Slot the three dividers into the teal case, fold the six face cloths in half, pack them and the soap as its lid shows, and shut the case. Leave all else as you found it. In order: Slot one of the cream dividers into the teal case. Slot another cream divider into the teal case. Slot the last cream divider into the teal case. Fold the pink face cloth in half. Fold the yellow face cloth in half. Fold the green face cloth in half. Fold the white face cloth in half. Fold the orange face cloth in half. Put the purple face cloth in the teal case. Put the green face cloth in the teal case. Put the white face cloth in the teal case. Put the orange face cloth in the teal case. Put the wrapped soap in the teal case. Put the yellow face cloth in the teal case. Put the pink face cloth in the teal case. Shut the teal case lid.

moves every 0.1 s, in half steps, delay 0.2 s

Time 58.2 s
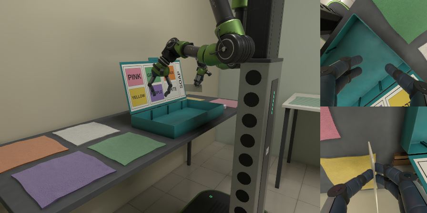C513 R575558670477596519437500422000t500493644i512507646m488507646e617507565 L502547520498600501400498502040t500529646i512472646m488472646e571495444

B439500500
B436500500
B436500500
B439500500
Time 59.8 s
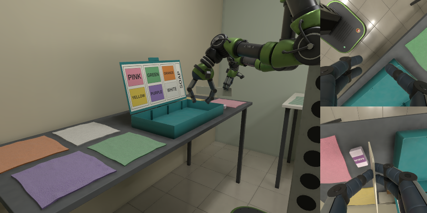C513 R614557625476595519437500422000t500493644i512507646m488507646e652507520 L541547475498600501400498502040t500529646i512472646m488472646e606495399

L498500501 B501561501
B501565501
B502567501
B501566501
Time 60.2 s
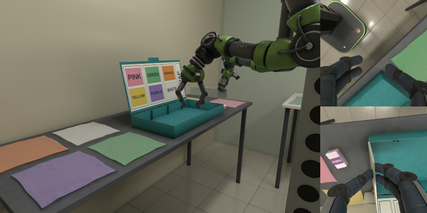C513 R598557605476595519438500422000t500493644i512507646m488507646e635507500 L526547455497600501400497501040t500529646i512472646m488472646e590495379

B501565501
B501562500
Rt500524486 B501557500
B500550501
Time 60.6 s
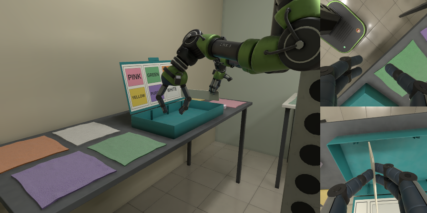C513 R580557583477595520438501422000t500493644i512507646m488507646e617507479 L507547433498600502400498501040t500529646i512472646m488472646e572495358

B500543501
B501534500
B501524500
B500514500
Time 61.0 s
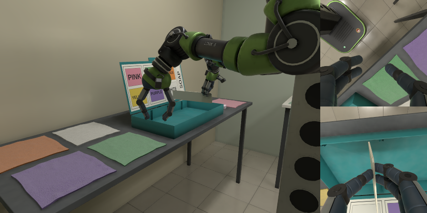C513 R566557567477595520438501422000t500493644i512507646m488507646e605507464 L494547416498600502400498501040t500529646i512472646m488472646e560495343

hold
hold
hold
hold
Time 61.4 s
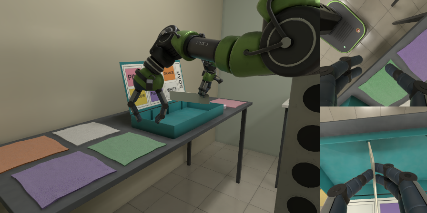C513 R563557563477595520438501422000t500493644i512507646m488507646e603507461 L491547412498600502400498501040t500529646i512472646m488472646e558496340

hold
hold
R498500501499500502500
R499504504496500507500
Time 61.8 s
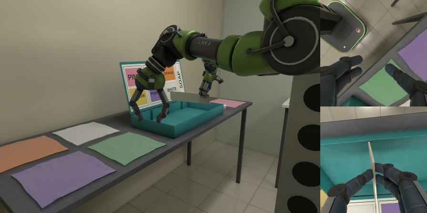C513 R564557564476595519438501422000t500493644i512507646m488507646e603507461 L492547413498600501400498501040t500529646i512472646m488472646e558495340

R498512513493498512500
R496518516490498515500
R494524516490498515500m500473483
R493526512493498511500
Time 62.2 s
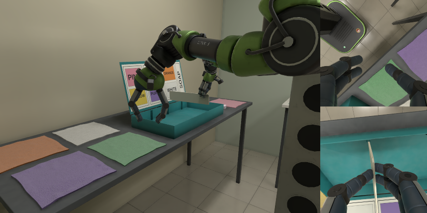C513 R563558565472595517438496421000t500493644i512507646m488507646e602507463 L491547413498600502400498501040t500529646i512472646m488472646e558495340

R494526508496498507500
R495522506
R499516502
R498512501
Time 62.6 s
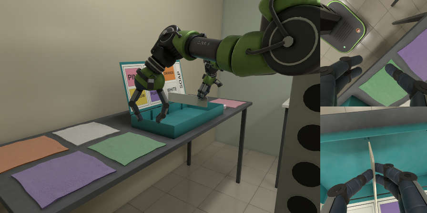C513 R562563567466593512440488421000t500493644i512507646m488507646e601507466 L491547413498600501400498501040t500529646i512472646m488472646e558495340

hold
hold
hold
R502502501
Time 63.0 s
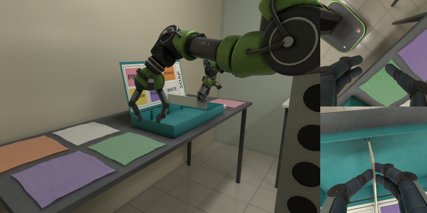C513 R561565568466593512440488421000t500493644i512507646m488507646e601507467 L491547413498600501400498501040t500529646i512472646m488472646e558495340

R505504503499500498500
R505510503
R502512501
R502516499
R499516498
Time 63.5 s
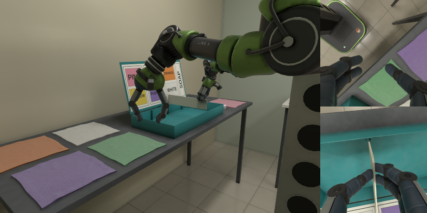C513 R562566568466593511440488421000t500493644i512507646m488507646e601507467 L491547413498600501400498501040t500529646i512472646m488472646e558495340

R501520498
R501522498
R502524499
R502526499
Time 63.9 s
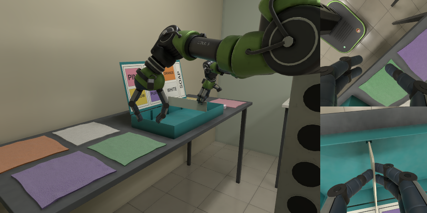C513 R562570568466594511440488421000t500493644i512507646m488507646e601507468 L491547413498600501400498501040t500529646i512472646m488472646e558495340

R500526500
R499528498
R499530498
R501530498
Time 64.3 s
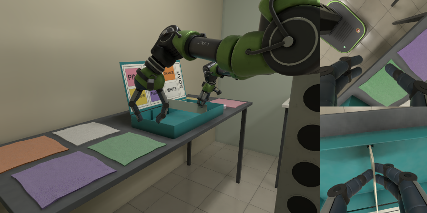C513 R562574568466594511440488421000t500493644i512506646m488507646e600507468 L491547413498600501400498501040t500529646i512472646m488472646e558495340

R502526499
R502524499
R502520499
R501518498
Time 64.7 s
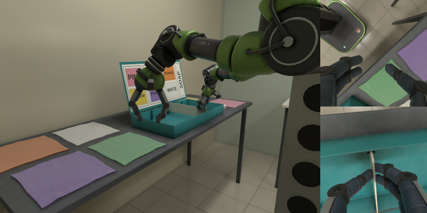C513 R562580568466593511440488421000t500493644i512506646m488507646e600507469 L491547413498600501400498501040t500529646i512472646m488472646e558495340

R499512498
R499510498
hold
R502502499
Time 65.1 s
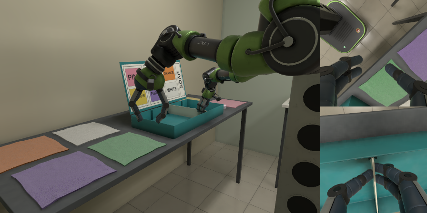C513 R562583568467594511440488421000t500493644i512506646m488507646e600507470 L491547413498600501400498501040t500529646i512472646m488472646e558495340

hold
hold
hold
R499500498
R499502498
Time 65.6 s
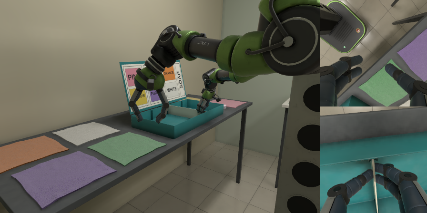C513 R562583568466594511440488421000t500493644i512506646m488507646e600507470 L491547413498600501400498501040t500529646i512472646m488472646e558495340

R502504499
R502504499
hold
Rt500523487i500476487
hold
